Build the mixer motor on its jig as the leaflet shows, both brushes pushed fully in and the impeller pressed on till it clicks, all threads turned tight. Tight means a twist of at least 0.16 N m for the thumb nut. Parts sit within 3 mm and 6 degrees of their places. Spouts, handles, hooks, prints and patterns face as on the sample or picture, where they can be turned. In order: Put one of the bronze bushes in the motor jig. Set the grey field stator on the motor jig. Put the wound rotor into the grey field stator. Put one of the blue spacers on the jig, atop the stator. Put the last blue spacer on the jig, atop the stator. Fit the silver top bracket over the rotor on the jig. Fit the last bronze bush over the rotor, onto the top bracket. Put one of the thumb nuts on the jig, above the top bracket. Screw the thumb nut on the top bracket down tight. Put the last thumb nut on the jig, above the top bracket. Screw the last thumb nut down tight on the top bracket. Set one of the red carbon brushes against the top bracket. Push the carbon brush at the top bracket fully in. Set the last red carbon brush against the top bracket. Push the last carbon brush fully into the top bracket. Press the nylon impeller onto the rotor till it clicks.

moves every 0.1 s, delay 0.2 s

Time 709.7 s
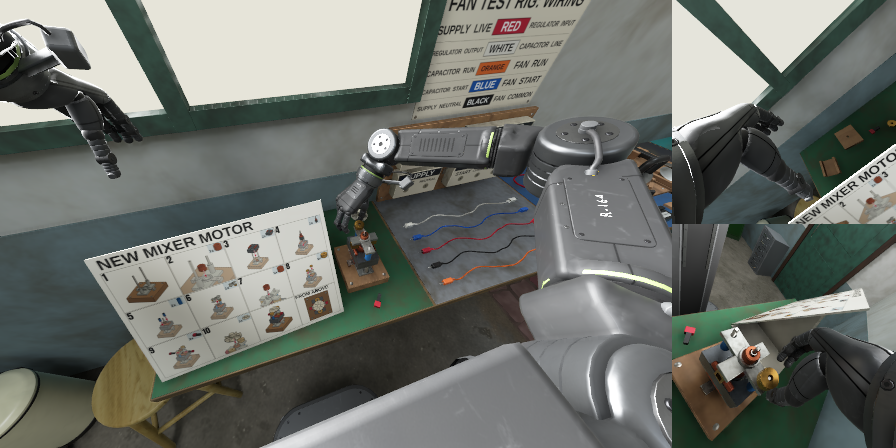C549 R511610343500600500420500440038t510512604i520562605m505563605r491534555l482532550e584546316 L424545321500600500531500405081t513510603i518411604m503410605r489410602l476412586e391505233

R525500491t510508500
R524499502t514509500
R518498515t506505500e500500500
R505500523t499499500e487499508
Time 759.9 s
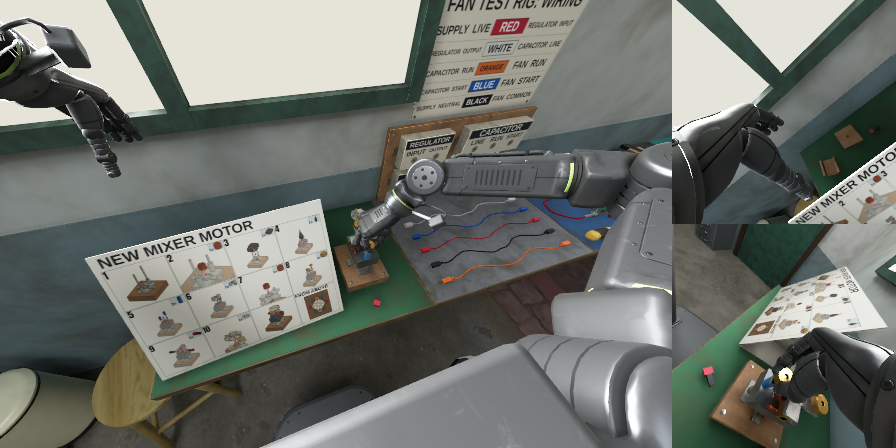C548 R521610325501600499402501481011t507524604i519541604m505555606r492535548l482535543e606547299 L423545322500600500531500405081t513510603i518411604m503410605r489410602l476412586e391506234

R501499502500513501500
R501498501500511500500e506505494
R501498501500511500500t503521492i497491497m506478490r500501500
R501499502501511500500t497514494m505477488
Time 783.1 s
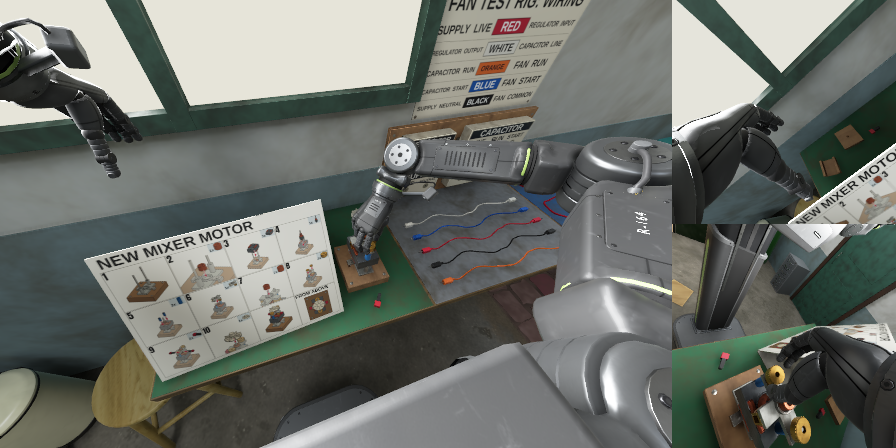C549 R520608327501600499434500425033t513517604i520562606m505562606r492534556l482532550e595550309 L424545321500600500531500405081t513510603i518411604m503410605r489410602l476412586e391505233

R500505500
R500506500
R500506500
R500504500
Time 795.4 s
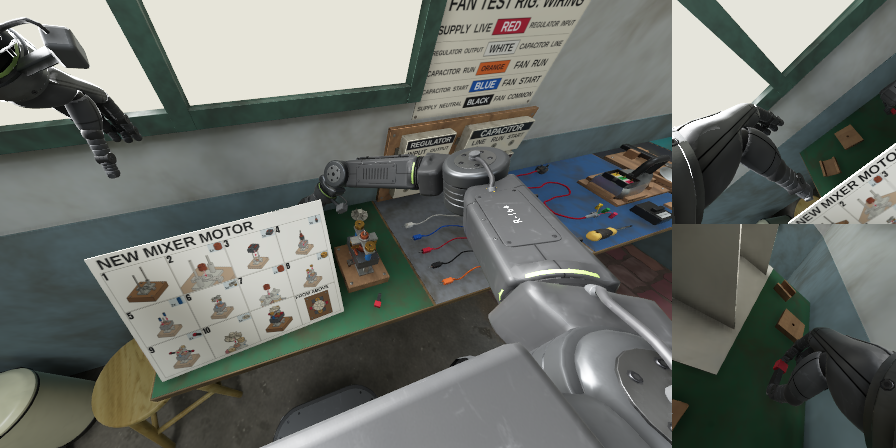C549 R486630361502600501400502495020t513517604i513562605m505538553r492534548l482534544e566559323 L424545321500600500531500405081t513510603i518411604m503410605r489410602l476412586e391505233

R565495501500523500500e551485479 Le501500502
R561498499500523500500
R557500496499524500500
R554502494499524500500
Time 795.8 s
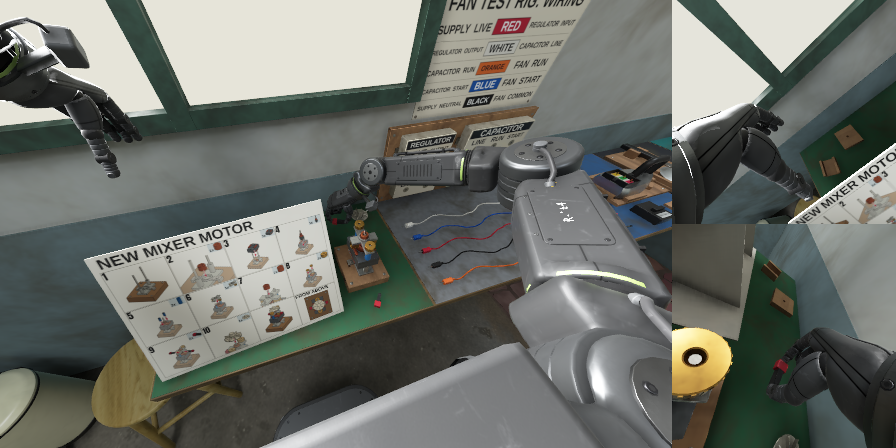C549 R510627363502600500403502523020t513517604i513562605m505538553r492534548l482534544e584553316 L424545321500600500531500405081t513510603i518411604m503410605r489410602l476412586e391505233

R550503490499523500500e539500473
R546504487500523500500e538505471
R542504483500523500500e537508469
R538504480500524500500e535509468
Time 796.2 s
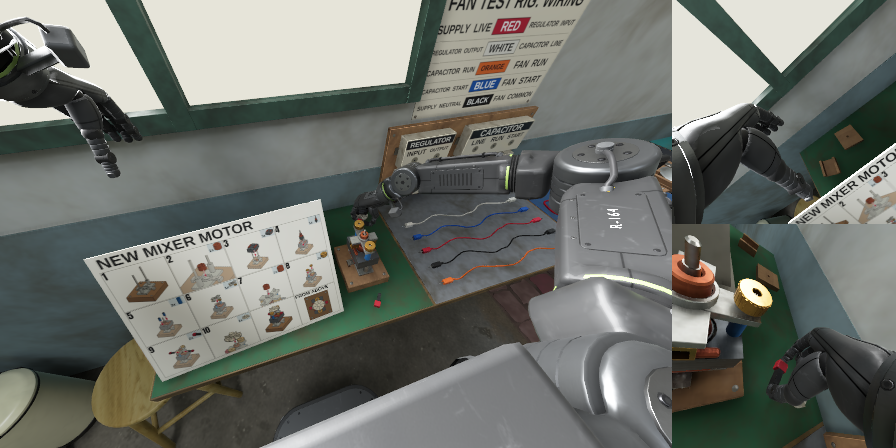C549 R525628361502600499411502545020t513517604i513562605m505538553r492534548l482534544e597552307 L424545321500600500531500405081t513510603i518411604m503410605r489410602l476412586e391505233

R535504476500524500500e532511466 Le500501501
R531505473501524500500e528510466
R527505471501524500500
R523505470501524501500
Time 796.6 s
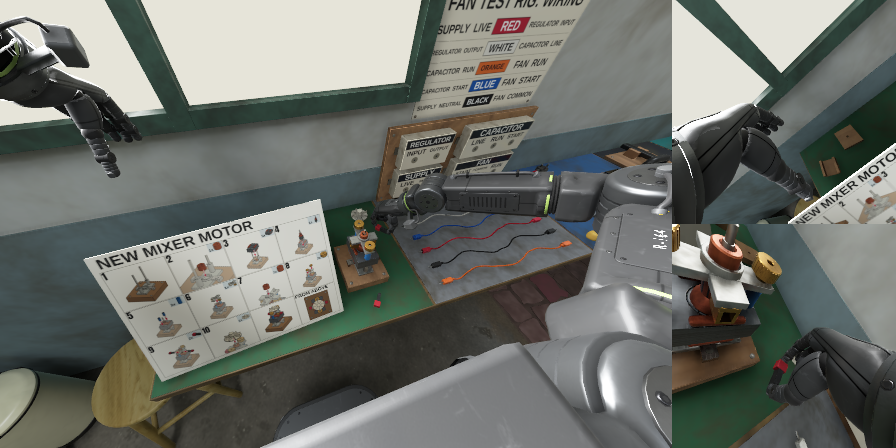C549 R537630355501600498426502567020t513517604i513562605m505538553r492534548l482534544e608555296 L423545321500600500531500405081t513510603i518411604m503410605r489410602l476412586e391505233

R520506469501524501500
R518507469501524501500
R516508470501524500500
R515510471501524500500
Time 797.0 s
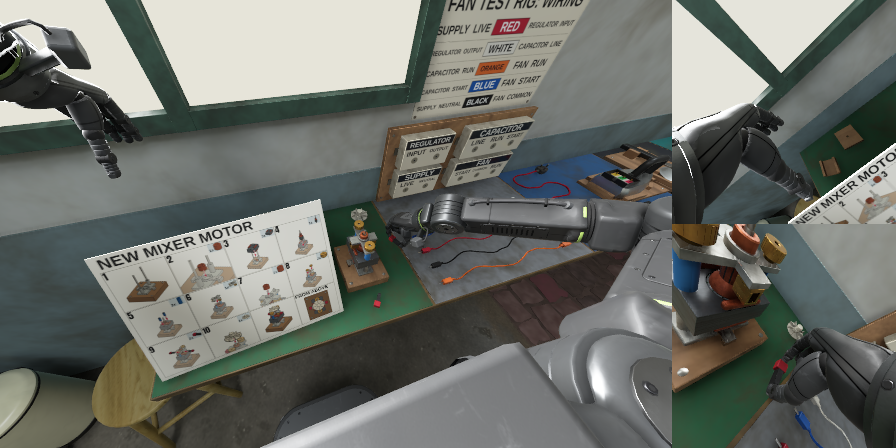C549 R545633345501600499447501585020t513517604i513562605m505538553r492534548l482534544e615558287 L423545321500600500531500405081t513510603i518411604m503410605r489410602l476412586e391505233

R513514474501523500500
R511518479501522501500
R507520485500518501500
R504519491
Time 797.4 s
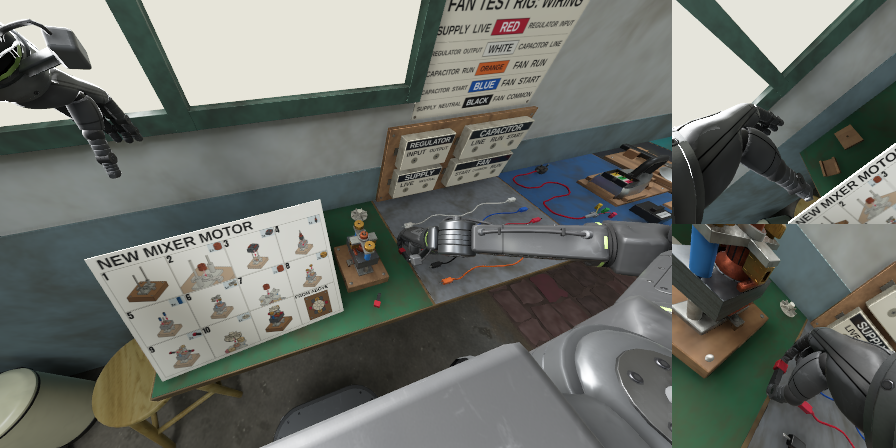C549 R550636337500600500471500596020t513517604i513562605m505538553r492534548l482534544e617559283 L423545321500600500531500405081t513510603i518411604m503410605r489410602l476412586e391505234

R501515495500505500500
R500509497
hold
hold
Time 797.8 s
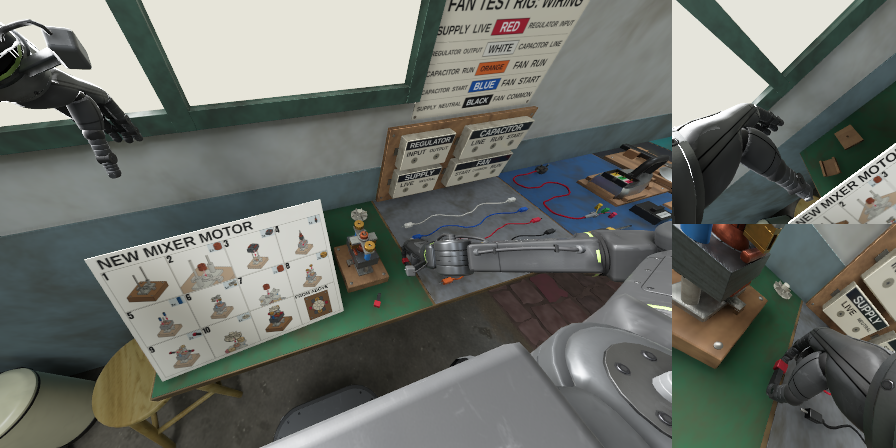C549 R551642334500600500483499599020t513517604i513562605m505538553r492534548l482534544e616561285 L423545321500600500531500405081t513510603i518411604m503410605r489410602l476412586e391505234

R500500499
hold
hold
R499503499500502500500
R499506498500503500500
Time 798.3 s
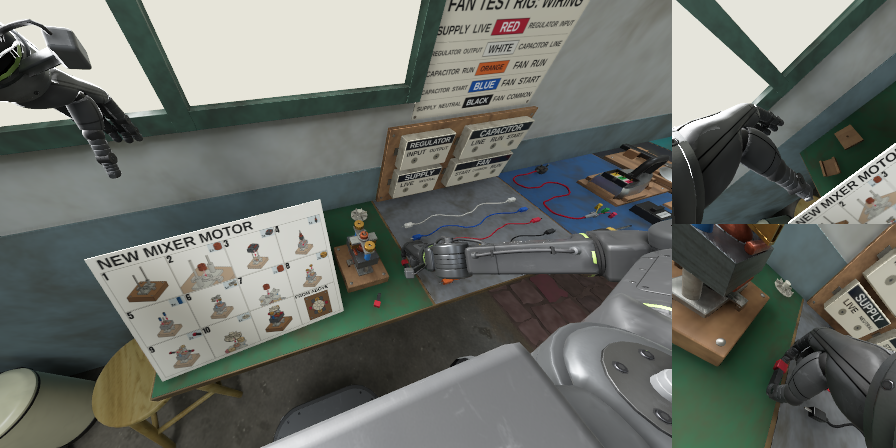C549 R552643334500600501483499599020t513517604i513562605m505538553r492534548l482534544e616561285 L423545321500600500531500405081t513510603i518411604m503410605r489410602l476412586e391505234

R499508498500503500500
R499508498
R500506498
R500503499500501499500
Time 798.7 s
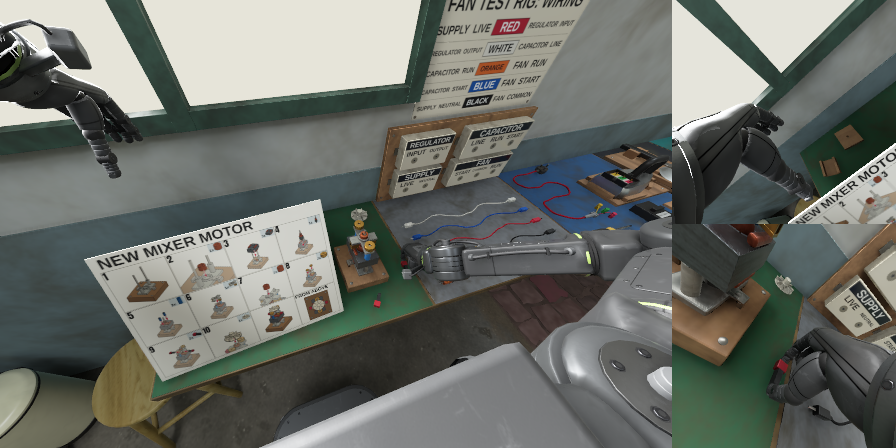C549 R551646333500600500486500599020t513517604i513562605m505538553r492534548l482534544e615562286 L423545321500600500531500405081t513510603i518411604m503410605r489410602l476412586e391505234

hold
hold
hold
hold
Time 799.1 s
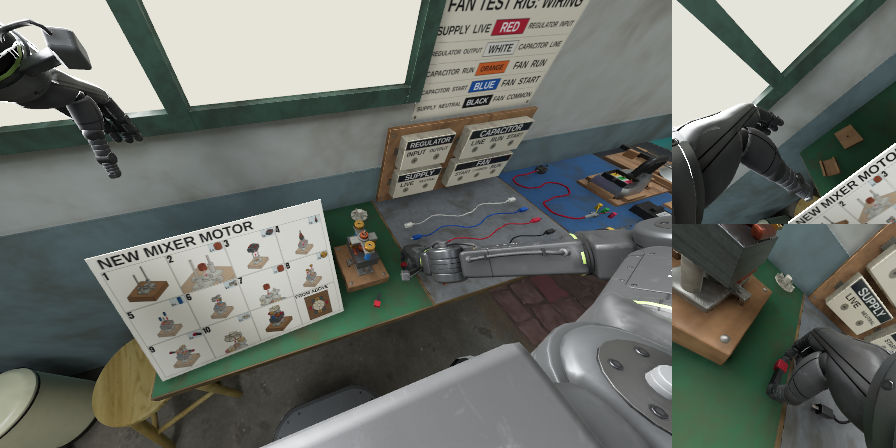C549 R551646333500600500487500599020t513517604i513562605m505538553r492534548l482534544e614562287 L423545321500600500531500405081t513510603i518411604m503410605r489410602l476412586e391505234

Rt501506499i500494499
Rt500501500i500500501
Rt500499500i500501500
Rt500499500i500502500
Rt500498500i500502500
Rt500497500i500503500
Rt500494500i500507500m500499503r500500502l500500501
Ri500509500m500500505r500499503
Ri500509500m500500505l500499504
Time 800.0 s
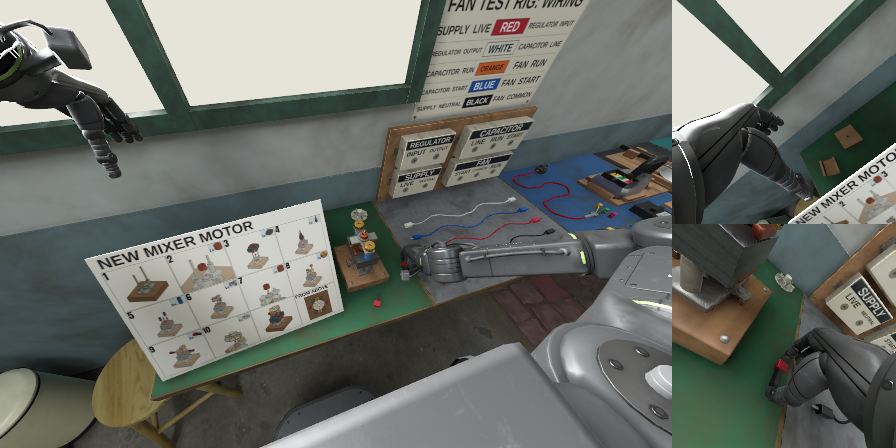C549 R551646333500600500487500599026t513512604i513564605m505537554r492534548l482534544e614562287 L423545321500600500531500405081t513510603i518411604m503410605r489410602l476412586e391505234

Ri500508500m500500505r500500505
Rm500500504
Ri499505500m500500503
R500497499i499503500m500500502r500500502l500500501
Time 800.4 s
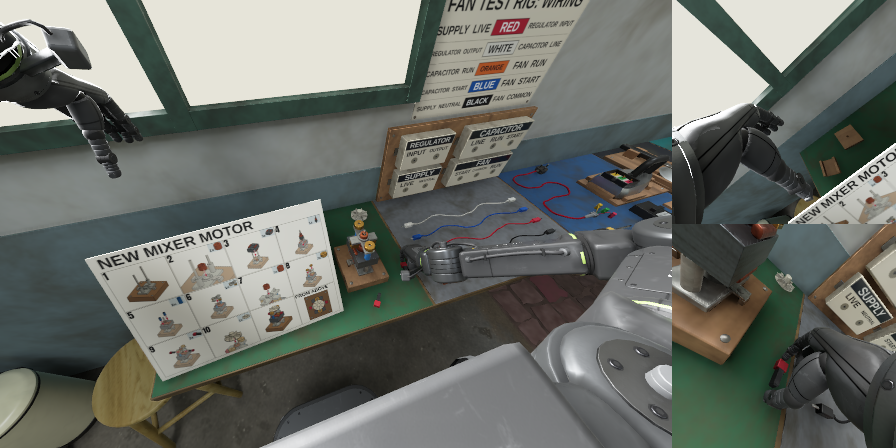C549 R551646333500600500487500599032t513509604i513571605m505537560r492534553l482533548e614562287 L423545321500600500531500405081t513510603i518411604m503410605r489410602l476412586e391505234

R500490499l500500501
R500480501500497500500i500498500l500500502
R499470504500493500500i500496500
R498462509500487500500
